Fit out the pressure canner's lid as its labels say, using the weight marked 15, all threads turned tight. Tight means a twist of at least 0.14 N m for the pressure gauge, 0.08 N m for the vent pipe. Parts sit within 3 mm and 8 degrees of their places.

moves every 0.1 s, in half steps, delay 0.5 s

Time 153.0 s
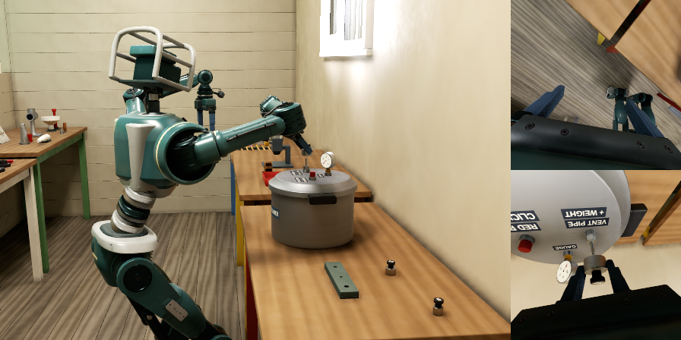C512 R547590720562576519471500596039e525552636 L450581810500600500547500412110e379548793

R500506500
R500510498
R500510498
R500510500
R500510500
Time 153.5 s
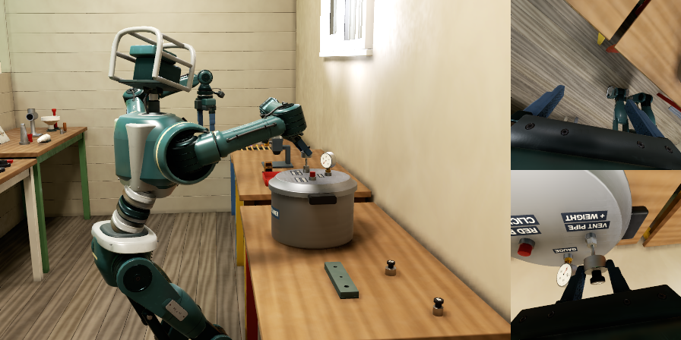C512 R547592720562576518472500596039e525552636 L450581810500600500547500412110e379548793

R500510500
R500510500
R500510500
R498510500
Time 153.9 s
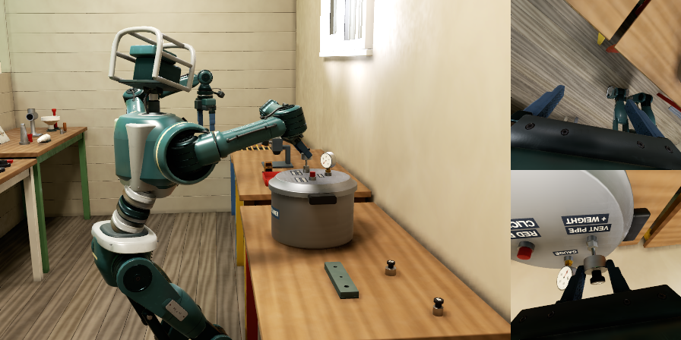C512 R547594720562576518471500596039e526553636 L450581810500600500547500412110e379548793

R500510500
R500510500
R500508500
R500512500
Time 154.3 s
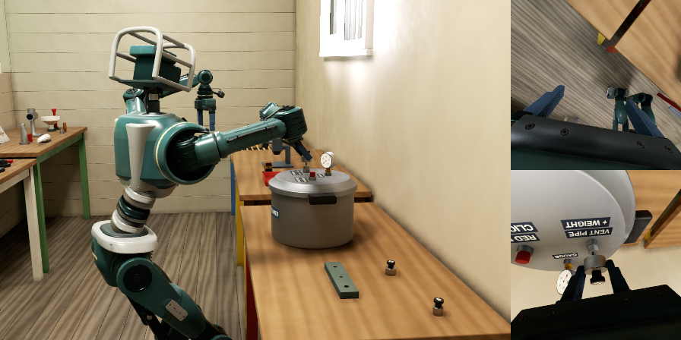C512 R547596720562576518472500596039e526554636 L450581810500600500547500412110e379548793

R500500500
hold
hold
hold
